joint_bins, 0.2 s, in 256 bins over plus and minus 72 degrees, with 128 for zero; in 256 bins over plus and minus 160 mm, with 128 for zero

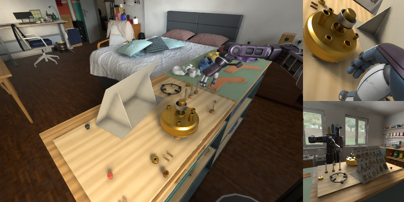R joints 85 97 -79 115 102 -59 -15, 395 -364 184, 1 0 -100, 86 50 1, 29, tips 13 19 104, 20 60 105, 6 61 105, -9 34 55, -18 33 50. Torso joints 680. Base. Camera 518 374 573, 20 -79 -58, -97 -24 -1

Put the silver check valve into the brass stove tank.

129 140 118 123 138 132 105 89 128 127 128 128 128 128 128 129 128 128 128 129 128 128 128 128 128 128 128
